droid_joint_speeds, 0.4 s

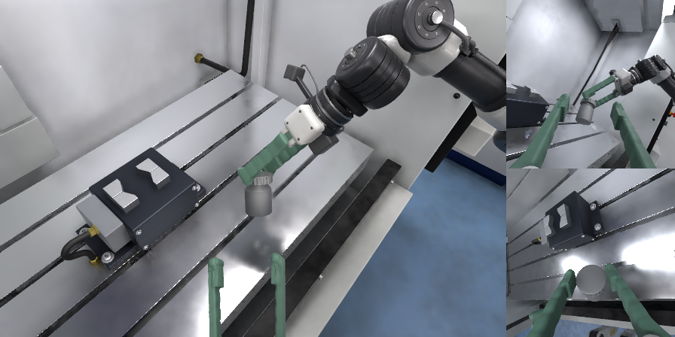R joints 41 37 -16 115 -84 -34 -52, 527 -238 176, 40 41 -82, -4 -88 -47, 52. L joints 16 15 -56 94 12 24 -154, 420 -83 185, 66 -70 26, -75 -59 31, 75. Torso joints 525. Camera 308 65 630, 39 -51 -77, -76 -65 5

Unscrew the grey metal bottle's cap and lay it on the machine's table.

[0.36, 0.13, -0.35, -0.15, 0.00, 0.60, 0.67, 0.66, 0.00, 0.00, 0.00, 0.00, 0.00, 0.00, 0.00, 0.39, 0.000]
